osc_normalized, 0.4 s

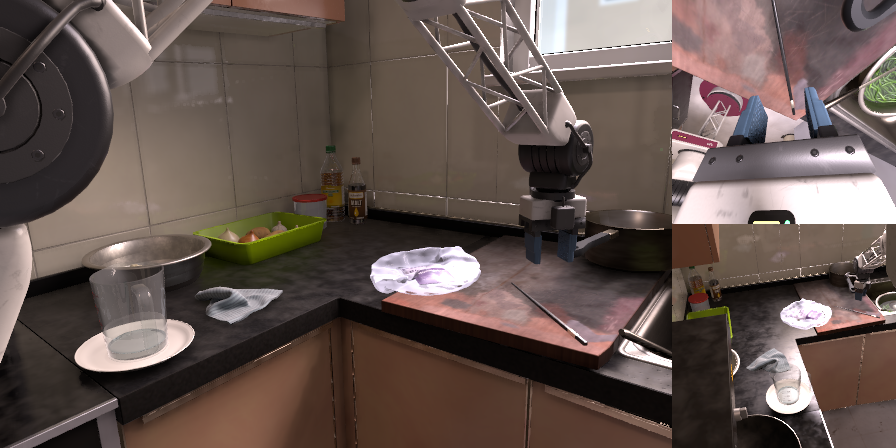R 967 -105 140, 0 0 -100, 72 -69 0, 48. Camera 92 -402 413, 71 66 -23, 67 -74 -5

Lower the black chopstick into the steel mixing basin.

[0.014, -0.014, -0.157, 0.000, 0.000, 0.000, -0.02]
